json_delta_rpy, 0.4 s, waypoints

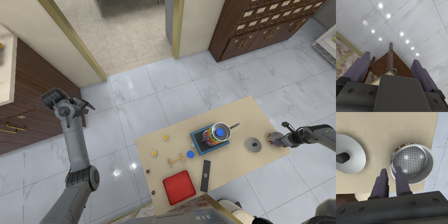R 259 -727 61, 0 0 -100, 39 -92 0, 19. L 508 431 231, 0 0 -100, 81 -58 0, 94. Base. Camera 216 -6 911, 36 -4 -93, -11 -99 0

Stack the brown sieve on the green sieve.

{"right": {"position": {"x": -1.7, "y": 1.6, "z": -35.7}, "rotation": {"roll": -0.4, "pitch": 0.1, "yaw": 0.0}, "grip": 0.00}}
